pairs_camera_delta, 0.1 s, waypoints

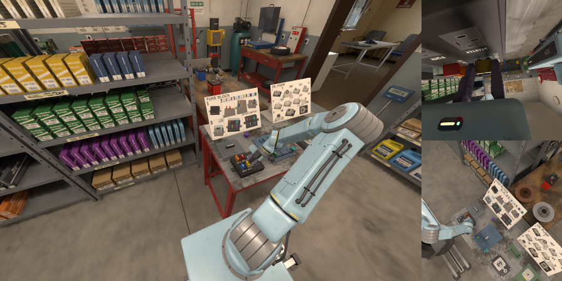R 225 136 782, -56 73 39, 37 64 -67, 28. Base. Camera 1581, 0 -72 -69

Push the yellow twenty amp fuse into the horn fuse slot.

position x=+0 y=+9 z=+8 rotation rx=-0.1 ry=+0.2 rz=-0.8 grip=-28 | base forward=+0 left=+0 turn_left=+0.0
